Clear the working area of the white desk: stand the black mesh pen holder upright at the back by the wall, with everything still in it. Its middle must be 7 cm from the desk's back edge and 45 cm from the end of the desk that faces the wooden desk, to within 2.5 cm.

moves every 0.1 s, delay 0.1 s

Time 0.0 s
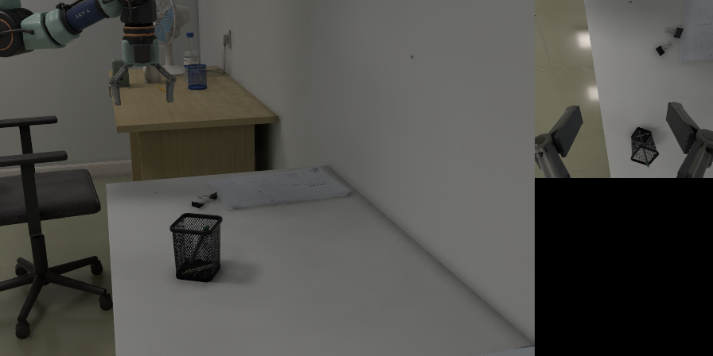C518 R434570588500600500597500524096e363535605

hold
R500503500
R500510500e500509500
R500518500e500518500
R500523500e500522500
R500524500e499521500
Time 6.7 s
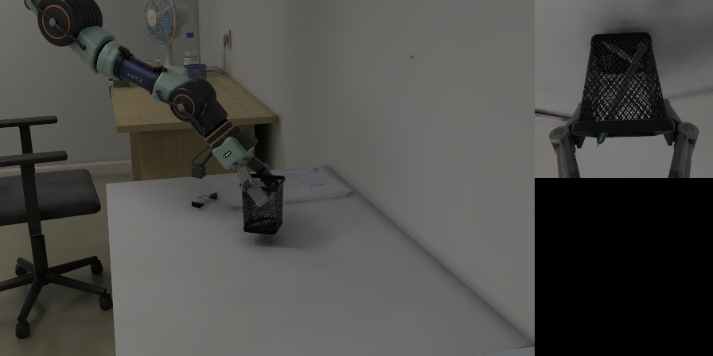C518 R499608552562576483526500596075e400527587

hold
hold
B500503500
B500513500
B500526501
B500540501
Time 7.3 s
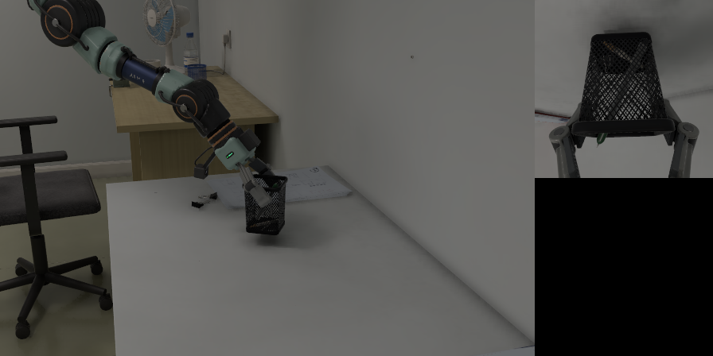C518 R501608553562576483526500596075e402527587

B500550501
B500557501
B500559501
B500559501
B500558501
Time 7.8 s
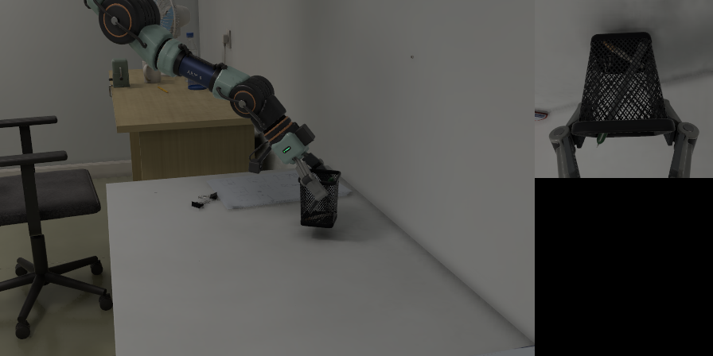C518 R530608561562576483526500597075e428527594

B500552501
B500542501
B500528500
B500514500
hold
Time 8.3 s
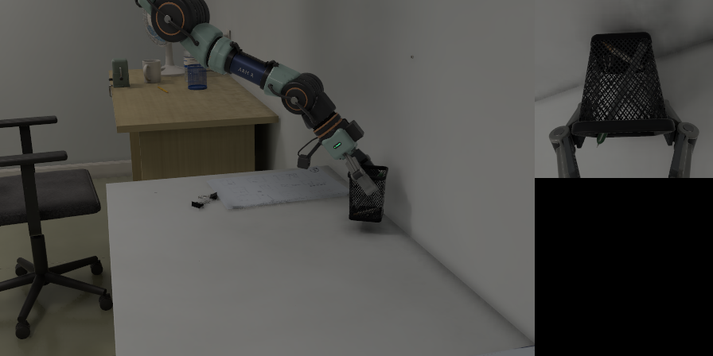C518 R553608567562576483526500597075e453527601

hold
hold
hold
hold
hold
R500505500e500506500
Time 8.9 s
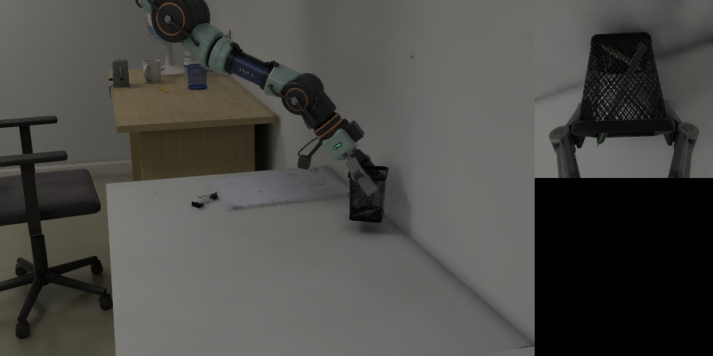C518 R553608567562576483526500597075e454527601

R500513500e500513500
R500517500e499519500
R500516500e499518500
R500510500e500511500
hold
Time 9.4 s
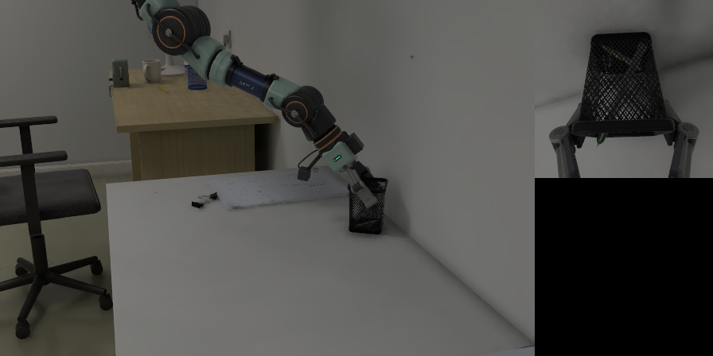C518 R553615567562576484526500597075e454534601

hold
R499501500500500500521
hold
hold
hold
